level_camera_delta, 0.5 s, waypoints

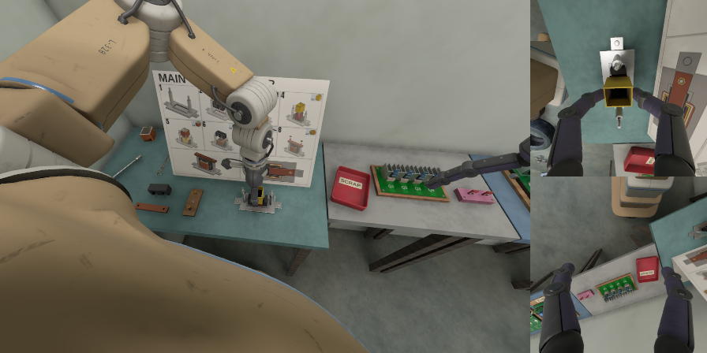R 338 271 138, 0 100 0, -83 0 55, 126, tips 0 -74 146, 0 74 147. L -25 522 309, 0 100 0, 11 0 99, 35, tips 0 26 146, 0 -26 147. Base. Head 34 55. Camera 1498, 0 82 58, 100 0 0

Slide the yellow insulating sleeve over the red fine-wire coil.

R499500500500500500500 L500520500500500500486t500492498i500512497 B500500500
